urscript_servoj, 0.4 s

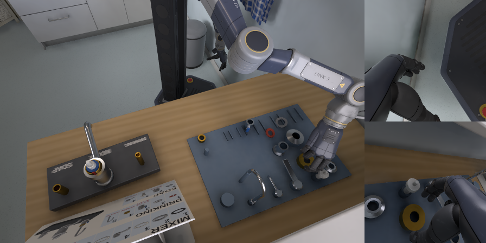R joints 33 72 -88 37 40 -83 103, 614 -449 860, 0 0 -100, -2 -100 0, 66, tips 15 7 125, 24 87 126, 7 87 126, -10 40 66, -21 39 59. L joints -12 -19 14 38 23 -12 -23, 82 239 435, -49 0 -87, -87 0 49, 96, tips 15 12 123, 21 -106 124, 4 -106 125, -13 -107 122, -28 -104 102. Torso joints 604. Base. Camera 333 -842 1505, -21 45 -86, 91 42 0
servoj([0.5741, 1.2576, -1.5333, 0.6471, 0.7032, -1.4520, 1.7947]) # right
rq_move(81) # right
set_thumb([0.015, 0.007, 0.125]) # right
set_index([0.024, 0.087, 0.126]) # right
set_middle([0.007, 0.087, 0.126]) # right
set_ring([-0.010, 0.040, 0.066]) # right
set_little([-0.021, 0.039, 0.059]) # right
servoj([-0.2173, -0.3336, 0.2479, 0.6602, 0.3957, -0.2134, -0.3945]) # left
rq_move(0) # left
set_thumb([0.015, 0.012, 0.123]) # left
set_index([0.021, -0.106, 0.124]) # left
set_middle([0.004, -0.106, 0.125]) # left
set_ring([-0.013, -0.107, 0.122]) # left
set_little([-0.028, -0.104, 0.102]) # left
set_torso([0.604])
set_base([0.000, 0.000, 0.0000])

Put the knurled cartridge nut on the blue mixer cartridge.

servoj([0.5321, 1.2076, -1.5297, 0.5625, 0.6812, -1.3848, 1.8016]) # right
set_little([-0.021, 0.039, 0.060]) # right
